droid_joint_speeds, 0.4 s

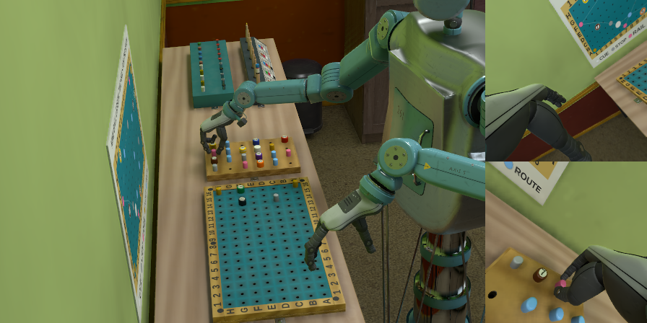R joints 19 40 9 53 39 -42 -7, 469 -623 42, 6 -3 -100, 91 -42 6, 6, tips 16 30 124, 16 60 126, 6 43 74. L joints 88 84 -80 129 66 -69 50, 416 344 328, 0 0 -100, -100 0 0, 96, tips 15 12 123, 21 -106 124, 4 -106 125. Torso joints 439. Base. Camera 815 1382 1189, -18 -84 -51, -97 25 -6

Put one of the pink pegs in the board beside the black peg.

[-0.05, 0.03, 0.03, 0.15, -0.03, -0.11, 0.09, 0.99, 0.001, 0.007, -0.002, 0.002, -0.010, -0.004, 0.000, 0.000, 0.000, 0.00, 0.00, 0.00, 0.00, 0.00, 0.00, 0.00, 0.00, 0.000, 0.000, 0.000, 0.000, 0.000, 0.000, 0.000, 0.000, 0.000, 0.000, 0.000, 0.000, 0.000]
